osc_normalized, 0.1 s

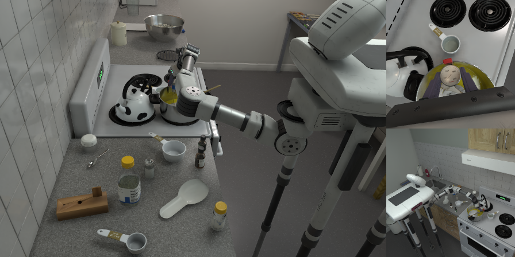R 611 -564 1063, 28 -41 -87, -83 -55 0, 43. Base. Camera 685 814 1781, -11 -80 -58, -99 8 7

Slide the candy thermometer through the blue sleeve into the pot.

[0.000, 0.000, 0.000, 0.000, 0.000, 0.000, 0.38, 0.000, 0.000, 0.000]
